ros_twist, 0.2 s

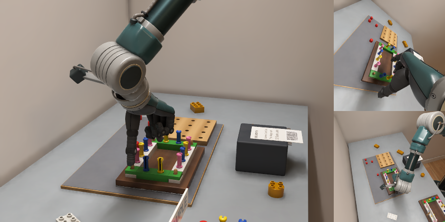R 361 -561 92, -3 -1 -100, -92 -39 4, 71, tips 15 -12 123, 15 106 124, 6 43 75, -10 40 66, -21 39 59. Base. Camera 829 74 443, -60 -73 -33, -77 64 0

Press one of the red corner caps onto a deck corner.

twist: {linear: {x: -0.011, y: -0.026, z: 0.000}, angular: {x: 0.00, y: 0.01, z: 0.09}}
gripper: {position: 0.056}
thumb: {thumb_x: 0.000, thumb_y: 0.064, thumb_z: 0.011}
index: {index_x: 0.000, index_y: -0.038, index_z: 0.009}
middle: {middle_x: 0.000, middle_y: 0.000, middle_z: 0.000}
ring: {ring_x: 0.000, ring_y: 0.000, ring_z: 0.000}
little: {little_x: 0.000, little_y: 0.000, little_z: 0.000}
cmd_vel: {linear: {x: 0.000, y: 0.000}, angular: {z: 0.00}}
